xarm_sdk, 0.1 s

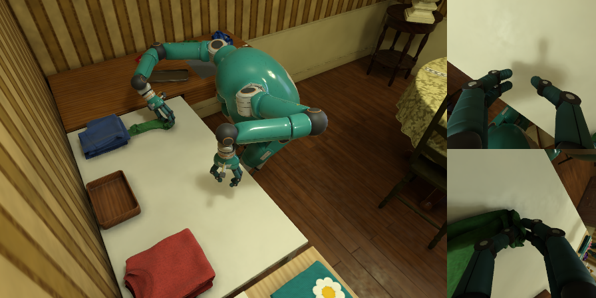R 424 13 36, -45 42 -79, -58 54 61, 0, tips 0 -10 146, 12 6 148, -12 6 148. L 285 500 102, 0 -1 -100, 85 -52 1, 30, tips 0 24 146, 12 -23 146, -12 -23 147. Base. Camera 493 1160 958, -20 -68 -71, -96 29 -1
right.set_servo_cartesian([423.7, 12.9, 35.9, 142.1, -0.2, -132.9])
right.set_gripper_position(0)
right.move_thumb(0.0, -9.9, 146.4)
right.move_index(11.5, 6.1, 147.6)
right.move_middle(-11.5, 6.5, 148.2)
left.set_servo_cartesian([285.2, 499.8, 101.9, 179.6, 0.7, 58.7])
left.set_gripper_position(203)
left.move_thumb(0.0, 24.3, 145.6)
left.move_index(11.5, -22.9, 146.2)
left.move_middle(-11.5, -22.9, 146.5)
base.move(0.0, 0.0, 0.0)

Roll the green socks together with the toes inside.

right.set_servo_cartesian([425.7, 11.8, 37.6, 135.9, 0.0, -133.4])
right.move_thumb(0.0, 23.1, 125.9)
right.move_index(11.5, -19.3, 133.1)
right.move_middle(-11.5, -20.6, 132.2)
left.set_servo_cartesian([285.2, 499.7, 101.6, 179.7, 0.7, 58.7])
left.set_gripper_position(204)
left.move_thumb(0.0, 23.7, 145.1)
left.move_index(11.5, -23.2, 146.3)
left.move_middle(-11.5, -23.3, 146.6)
base.move(0.1, 0.1, 0.0)
